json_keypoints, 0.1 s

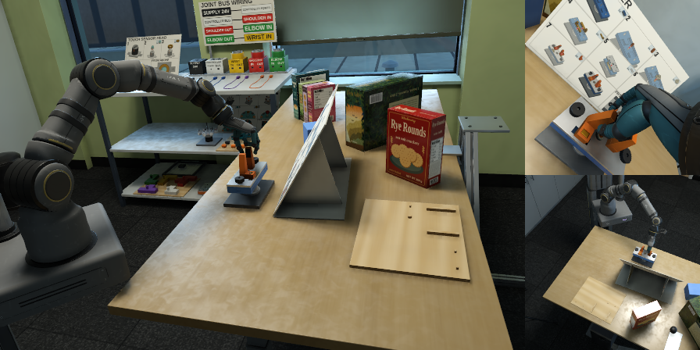R 605 137 135, 5 -2 -100, 72 -69 5, 16, tips 13 19 105, 13 60 105, 5 36 60. Base. Camera 109 -929 586, 41 81 -41, 87 -48 -9
{"arm": {"points": [598.8, 139.0, 254.9, 591.5, 149.7, 134.2, 617.8, 124.6, 135.8], "thumb": [12.9, 19.1, 104.8], "index": [12.6, 59.8, 105.2], "middle": [5.5, 36.4, 59.8]}, "base": [0.0, 0.0, 0.000]}

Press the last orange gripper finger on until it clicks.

{"arm": {"points": [598.8, 139.0, 254.8, 591.2, 150.0, 134.1, 618.0, 124.5, 135.8], "thumb": [13.2, 18.7, 104.7], "index": [12.9, 60.4, 105.7], "middle": [5.5, 36.4, 62.4]}, "base": [0.0, 0.1, 0.000]}
